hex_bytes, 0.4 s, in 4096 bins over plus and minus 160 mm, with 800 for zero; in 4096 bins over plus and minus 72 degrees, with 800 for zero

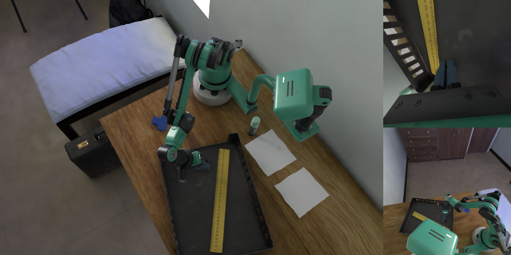R 40 910 295, 58 81 6, -81 59 -8, 2. Camera 938, 0 91 43, 100 0 0

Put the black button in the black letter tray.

80080D809800800800CC5
